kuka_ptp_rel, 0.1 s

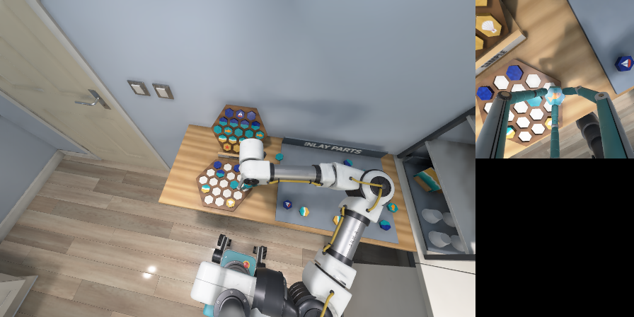R joints 111 22 -84 124 107 -92 -109, 428 45 83, 1 -1 -100, -85 -53 0, 35, tips 0 -24 199, 21 13 199, -20 12 199. Torso joints 271. Base. Camera 132 13 878, 46 13 -88, 26 -97 0

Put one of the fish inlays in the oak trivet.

PTP_REL {A1 0.06, A2 0.01, A3 -0.17, A4 0.13, A5 -0.09, A6 0.19, A7 0.07}
GRIP(20.4)
SET_torso({t1 -1.0})
